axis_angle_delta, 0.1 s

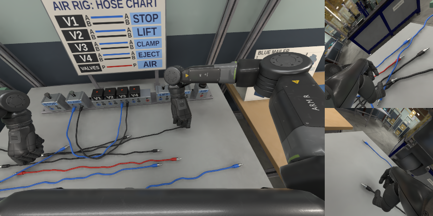R 351 -91 919, -1 0 -100, -96 -28 1, 10, tips 17 30 106, 18 65 108, 6 44 74, -10 40 66, -21 39 59. L 207 491 926, 0 0 -100, 100 8 0, 10, tips 18 -29 106, 17 -65 108, 6 -44 74, -10 -40 66, -21 -39 59. Base. Head 0 54. Camera 69 3 1426, 58 0 -82, 0 -100 0

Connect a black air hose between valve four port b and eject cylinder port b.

right position: -0.2 0.1 -2.0; rotation: -0.05 0.02 -1.00 0.8; gripper: 1.0; thumb: 0.0 0.0 0.0; index: 0.0 0.0 0.0; middle: 0.0 0.0 0.1; ring: 0.0 0.0 0.0; little: -0.1 0.0 -0.1
left position: 0.2 -0.3 -1.8; rotation: -0.96 -0.11 -0.24 2.1; gripper: 1.0; thumb: 0.0 0.0 0.0; index: 0.1 0.0 0.0; middle: 0.0 0.0 0.0; ring: 0.0 0.0 -0.1; little: 0.1 0.0 -0.1
base: 0.0 0.0 0.0
head: -0.1 -0.1
